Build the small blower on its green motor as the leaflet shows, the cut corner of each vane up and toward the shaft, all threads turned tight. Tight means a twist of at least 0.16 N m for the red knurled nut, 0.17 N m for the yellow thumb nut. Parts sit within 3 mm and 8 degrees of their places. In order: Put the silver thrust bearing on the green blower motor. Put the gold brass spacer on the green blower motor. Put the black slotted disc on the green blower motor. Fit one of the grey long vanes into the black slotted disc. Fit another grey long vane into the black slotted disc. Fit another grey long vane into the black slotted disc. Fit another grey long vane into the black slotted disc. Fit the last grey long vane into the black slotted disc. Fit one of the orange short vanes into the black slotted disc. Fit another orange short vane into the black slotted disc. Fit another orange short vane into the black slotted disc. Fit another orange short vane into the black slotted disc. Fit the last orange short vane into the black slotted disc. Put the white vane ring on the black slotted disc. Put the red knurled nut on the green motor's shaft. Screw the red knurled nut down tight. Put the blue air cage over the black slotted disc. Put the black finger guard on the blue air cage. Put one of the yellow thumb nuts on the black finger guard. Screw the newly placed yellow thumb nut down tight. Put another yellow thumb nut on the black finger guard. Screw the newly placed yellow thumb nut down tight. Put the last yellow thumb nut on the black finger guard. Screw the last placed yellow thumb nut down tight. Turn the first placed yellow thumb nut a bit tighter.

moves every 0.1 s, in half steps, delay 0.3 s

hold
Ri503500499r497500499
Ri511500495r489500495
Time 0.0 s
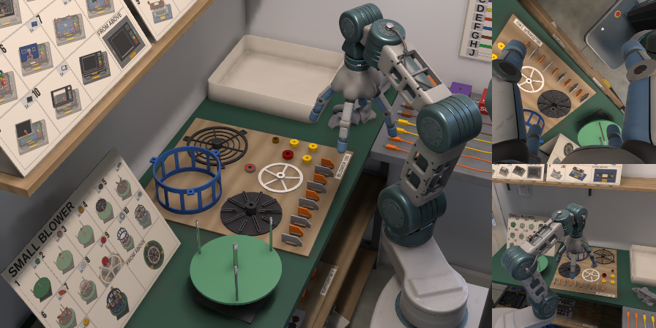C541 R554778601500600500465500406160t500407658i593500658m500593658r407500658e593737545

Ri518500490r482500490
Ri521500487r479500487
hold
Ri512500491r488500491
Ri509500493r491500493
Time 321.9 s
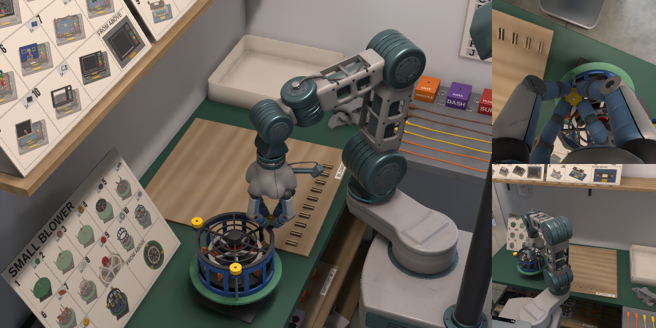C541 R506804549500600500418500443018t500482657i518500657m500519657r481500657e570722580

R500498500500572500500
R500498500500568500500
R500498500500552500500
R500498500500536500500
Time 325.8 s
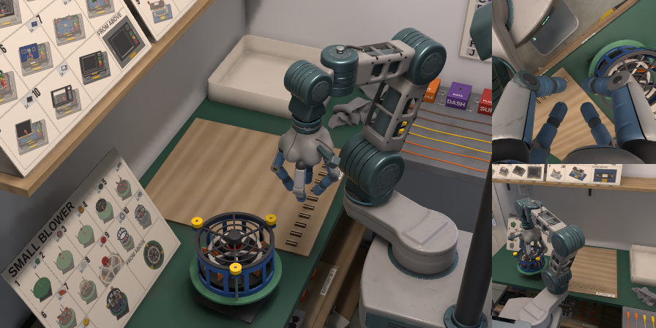C541 R524780548500600500403500525036t500473657i527500658m500527657r472500658e582726589

hold
hold
hold
hold
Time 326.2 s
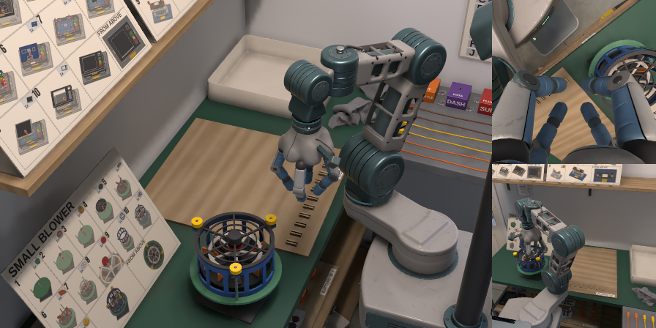C541 R524780548500600500403500525036t500473657i527500658m500527657r472500658e582726589

hold
hold
hold
hold
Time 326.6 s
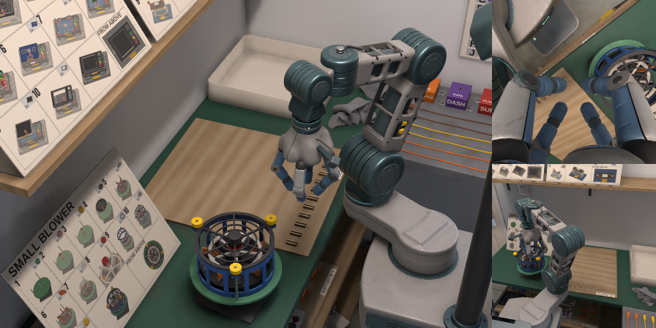C541 R524780548500600500403500525036t500473657i527500658m500527657r472500658e582726589

done
